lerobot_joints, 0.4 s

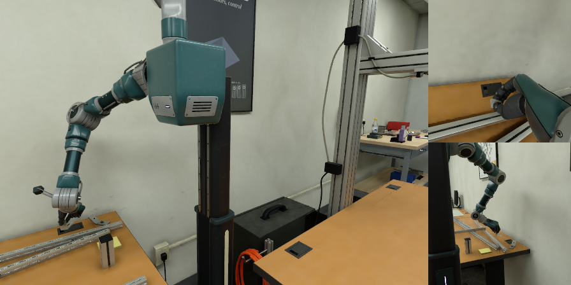R joints 54 49 -120 85 -139 83 23, 357 -428 94, 30 -34 -89, -58 -81 11, 0, tips 15 38 124, 24 52 125, 6 52 125, -10 41 56, -22 41 51. Torso joints 907. Camera 397 642 591, -60 -78 -18, -80 60 1
{"j1.pos": 54.0, "j2.pos": 49.0, "j3.pos": -119.8, "j4.pos": 84.7, "j5.pos": -139.5, "j6.pos": 83.0, "j7.pos": 22.6, "grip.pos": 0, "thumb_x.pos": 15.2, "thumb_y.pos": 37.8, "thumb_z.pos": 124.0, "index_x.pos": 23.5, "index_y.pos": 52.4, "index_z.pos": 125.3, "middle_x.pos": 6.2, "middle_y.pos": 52.3, "middle_z.pos": 125.2, "ring_x.pos": -9.6, "ring_y.pos": 41.3, "ring_z.pos": 56.4, "little_x.pos": -21.6, "little_y.pos": 41.1, "little_z.pos": 51.4, "t1.pos": 906.7}

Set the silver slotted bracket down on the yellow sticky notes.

{"j1.pos": 58.6, "j2.pos": 46.3, "j3.pos": -122.8, "j4.pos": 87.1, "j5.pos": -131.7, "j6.pos": 86.9, "j7.pos": 6.7, "grip.pos": 0, "thumb_x.pos": 16.2, "thumb_y.pos": 49.5, "thumb_z.pos": 120.1, "index_x.pos": 22.1, "index_y.pos": 47.5, "index_z.pos": 123.1, "middle_x.pos": 6.1, "middle_y.pos": 46.9, "middle_z.pos": 122.8, "ring_x.pos": -10.6, "ring_y.pos": 43.1, "ring_z.pos": 55.6, "little_x.pos": -21.5, "little_y.pos": 41.9, "little_z.pos": 50.6, "t1.pos": 906.3}
